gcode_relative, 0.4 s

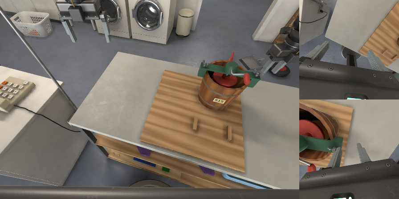R 597 -507 248, 1 1 -100, 12 -99 0, 44. L 595 211 395, 0 0 -100, 0 -100 0, 110. Camera 124 1 687, 58 1 -81, 1 -100 0

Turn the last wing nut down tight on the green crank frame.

T1 G91 G1 X-4.6 Y28.0 Z0.3 A-0.5 B0.1 C5.9 S43.8
T2 G91 G1 X0.1 Y-0.9 Z0.1
